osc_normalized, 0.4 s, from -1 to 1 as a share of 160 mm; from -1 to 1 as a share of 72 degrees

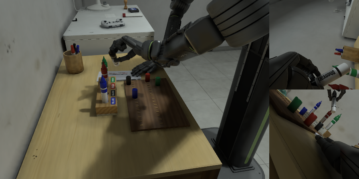R 370 -151 706, 35 21 -91, 79 45 41, 25, tips 46 87 63, 23 120 81, 4 129 85, -15 122 82, -34 103 72. L 524 26 922, 83 -17 -54, -27 72 -64, 16, tips 13 -22 105, 20 -51 105, 5 -51 105, -9 -36 47, -18 -35 43. Base. Camera 555 682 1195, -13 -83 -54, -99 16 -1

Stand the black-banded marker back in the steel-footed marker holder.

[0.000, 0.002, 0.000, 0.000, 0.000, 0.000, 0.41, 0.000, 0.000, 0.000, 0.000, 0.000, 0.000, 0.000, 0.000, 0.000, 0.000, 0.000, 0.000, 0.000, 0.000, 0.000, 0.180, 0.141, -0.225, 0.381, -0.139, -0.099, 0.98, 0.000, 0.000, 0.000, 0.000, 0.000, 0.000, 0.000, 0.000, 0.000, 0.000, 0.000, 0.000, 0.000, 0.000, 0.000, 0.000, 0.000, 0.000]
